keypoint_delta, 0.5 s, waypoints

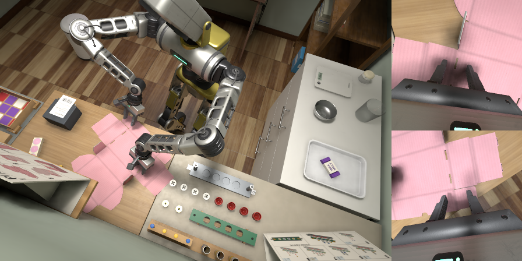R -272 1005 509, -31 89 -34, -73 0 68, 46. L -201 1035 273, -23 94 -25, -74 0 68, 46. Base. Camera 1057, 5 91 42, 100 -6 0

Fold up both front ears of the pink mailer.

R500513500500500500500500500 L500500500 B500500500
